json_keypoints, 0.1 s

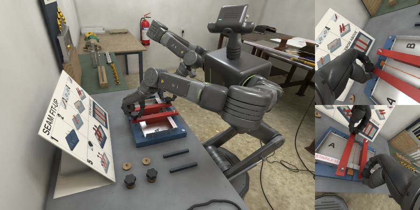R 376 -40 899, 0 0 -100, 95 -30 0, 31, tips 16 24 124, 24 69 125, 6 70 126, -10 41 57, -21 40 52. L 567 40 900, 1 0 -100, -80 61 0, 30, tips 15 -25 124, 24 -71 125, 6 -70 125, -10 -41 57, -22 -41 52. Base. Camera 677 658 1353, -28 -79 -55, -95 32 2
{"right": {"points": [376.3, -40.1, 1018.8, 352.3, -32.0, 898.8, 400.6, -47.1, 898.8], "thumb": [15.5, 23.9, 124.2], "index": [23.5, 69.0, 125.0], "middle": [6.4, 69.9, 125.7], "ring": [-10.0, 40.8, 57.4], "little": [-21.4, 40.2, 52.2]}, "left": {"points": [566.0, 39.3, 1019.8, 546.6, 55.0, 899.8, 586.6, 24.5, 899.9], "thumb": [15.0, -24.8, 124.1], "index": [23.7, -70.7, 125.5], "middle": [5.7, -69.5, 125.3], "ring": [-9.7, -40.8, 57.0], "little": [-21.7, -41.2, 51.8]}, "base": [0.0, 0.0, 0.000]}

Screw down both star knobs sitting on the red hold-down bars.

{"right": {"points": [375.9, -39.4, 1018.8, 361.3, -28.3, 898.9, 389.0, -50.7, 898.8], "thumb": [16.3, 32.7, 122.2], "index": [22.6, 64.7, 123.9], "middle": [6.3, 61.7, 123.6], "ring": [-9.5, 41.1, 56.2], "little": [-20.9, 40.2, 52.1]}, "left": {"points": [565.7, 40.2, 1019.6, 556.2, 54.9, 899.6, 574.5, 24.7, 899.6], "thumb": [15.2, -36.6, 121.1], "index": [22.7, -63.4, 124.1], "middle": [5.7, -62.2, 123.1], "ring": [-9.8, -40.9, 56.7], "little": [-21.5, -41.6, 51.1]}, "base": [-0.1, 0.1, 0.000]}
